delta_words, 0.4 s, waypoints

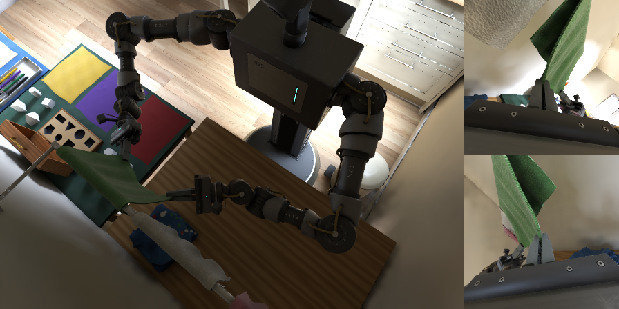R -412 810 323, 16 -16 -97, -81 54 -22, 3. L -248 808 196, -98 -17 -9, 1 -54 84, 3. Base. Camera 1949, -7 93 37, 100 8 0

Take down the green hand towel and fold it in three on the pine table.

R right 42 up 10 away 54 tipaway 21 tipright 16 close 3 L right 42 up 8 away 55 tipaway 21 tipright 16 close 1 B500500500
